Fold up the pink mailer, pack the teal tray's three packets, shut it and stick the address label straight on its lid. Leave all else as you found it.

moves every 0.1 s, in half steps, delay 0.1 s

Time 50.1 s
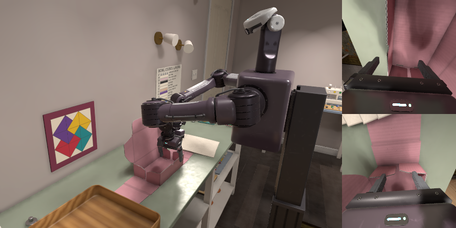C519 R510654543492599489586501449073e582552574 L509652519516598515413506550109e495561436

L437484418491458500500
L433500414491456500500
L433504414490458502500
L433504414490458502500e496496463
L435504415490458502500
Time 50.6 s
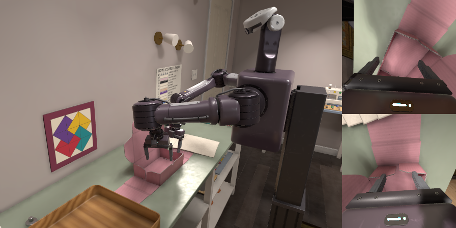C519 R510654543492599489586501449073e582552574 L492646498509599513401508514109e491558416

L433504414490458502460
L433502414490458502460
L433504414490458502460
L435504415490458502460
L436506417490458502460e499496502
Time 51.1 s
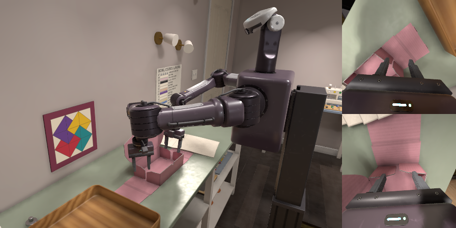C519 R510654543492599490586501449073e582552574 L472646475503600507404505472046e492556399

L441526424490458502468
L448544434492460503500
L465554454495476502500
L480552476
L493552491
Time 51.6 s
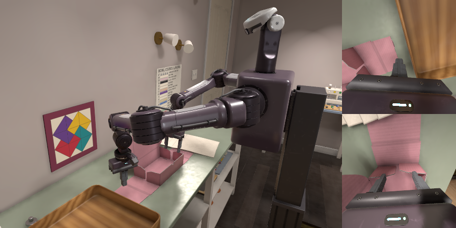C519 R510654543493599490586501449073e582552574 L457654456500600500420501441000e494558392

L502550496
L504532500
L504512500
L504504500
hold
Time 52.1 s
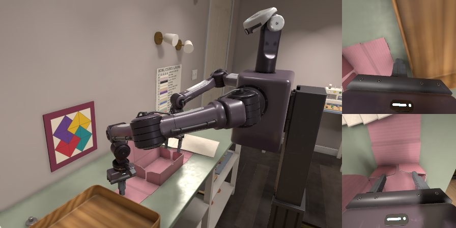C519 R510654543493599490586501449073e582552574 L455663454500600500419500441000e494562394

hold
hold
hold
L504502502
L503504503
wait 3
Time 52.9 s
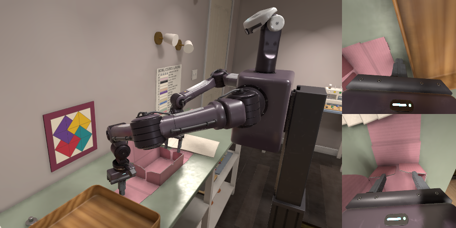C519 R510654543493599490586501449073e582552574 L455664455500600500419500441000e494562395

L505526498498498499500
L507548499
L508544501
L507526503
L509512508
